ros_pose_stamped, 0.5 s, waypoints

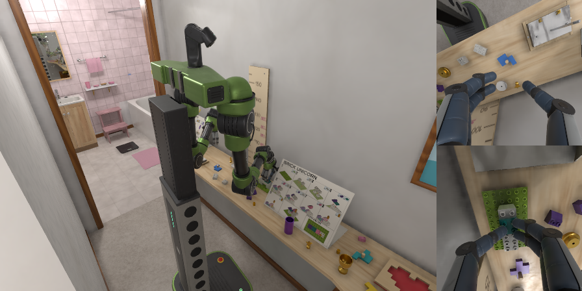R 491 37 928, -6 1 -100, -99 -12 6, 9, tips 0 -12 143, 12 14 146, -12 14 146. L 325 432 1093, 0 0 -100, 35 94 0, 44, tips 0 31 146, 12 -30 147, -12 -30 147. Base. Camera -403 -953 1893, 42 77 -47, 86 -50 -5
right_pose: {position: {x: 0.4905, y: 0.0373, z: 0.9281}, orientation: {x: 0.747, y: -0.664, z: -0.025, w: 0.016}}
right_gripper: {position: 0.0089}
right_thumb: {thumb_x: 0.0000, thumb_y: -0.0121, thumb_z: 0.1435}
right_index: {index_x: 0.0115, index_y: 0.0138, index_z: 0.1456}
right_middle: {middle_x: -0.0115, middle_y: 0.0139, middle_z: 0.1458}
left_pose: {position: {x: 0.3248, y: 0.4316, z: 1.0934}, orientation: {x: -0.177, y: -0.984, z: 0.000, w: 0.000}}
left_gripper: {position: 0.0438}
left_thumb: {thumb_x: 0.0000, thumb_y: 0.0311, thumb_z: 0.1455}
left_index: {index_x: 0.0115, index_y: -0.0295, index_z: 0.1470}
left_middle: {middle_x: -0.0115, middle_y: -0.0300, middle_z: 0.1470}
base: {forward: 0.0000, left: 0.0000, turn_left: 0.000}

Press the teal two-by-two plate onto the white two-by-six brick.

right_pose: {position: {x: 0.4909, y: 0.0373, z: 0.9282}, orientation: {x: 0.747, y: -0.664, z: -0.025, w: 0.016}}
right_gripper: {position: 0.0062}
right_thumb: {thumb_x: 0.0000, thumb_y: -0.0142, thumb_z: 0.1435}
right_index: {index_x: 0.0115, index_y: 0.0147, index_z: 0.1454}
right_middle: {middle_x: -0.0115, middle_y: 0.0148, middle_z: 0.1457}
left_pose: {position: {x: 0.3260, y: 0.4319, z: 1.0931}, orientation: {x: -0.177, y: -0.984, z: 0.000, w: 0.001}}
left_gripper: {position: 0.0437}
left_thumb: {thumb_x: 0.0000, thumb_y: 0.0312, thumb_z: 0.1455}
left_index: {index_x: 0.0115, index_y: -0.0296, index_z: 0.1469}
left_middle: {middle_x: -0.0115, middle_y: -0.0295, middle_z: 0.1469}
base: {forward: 0.0000, left: -0.0001, turn_left: 0.000}
